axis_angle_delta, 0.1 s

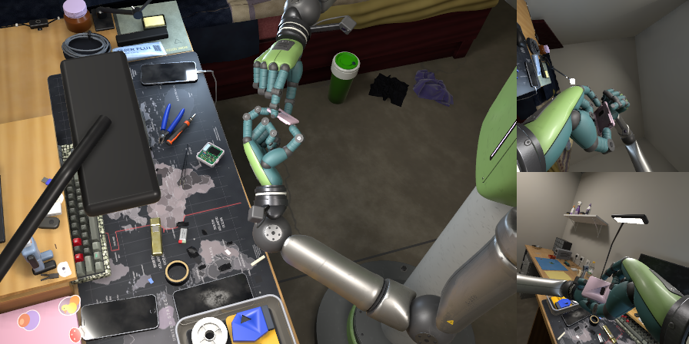R 495 51 324, -17 70 -69, 26 71 66, 35, tips 15 13 124, 15 81 126, 6 44 74, -10 40 66, -21 39 59. L 489 61 322, -31 -77 57, -93 37 0, 30, tips 16 -16 108, 16 -78 108, 7 -45 63, -10 -43 56, -22 -42 51. Camera 396 734 1144, 10 -54 -83, -96 -28 7

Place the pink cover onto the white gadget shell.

right position: 0.0 0.0 0.0; gripper: 2.7; thumb: 0.0 0.5 0.0; index: 0.0 -0.5 0.0; middle: 0.0 0.0 0.0; little: -0.1 0.0 -0.1
left gripper: 1.5; thumb: 0.0 -0.8 -0.2; index: 0.1 0.8 -0.2; middle: 0.0 0.0 0.1; ring: 0.0 0.0 0.0; little: 0.0 0.0 0.0
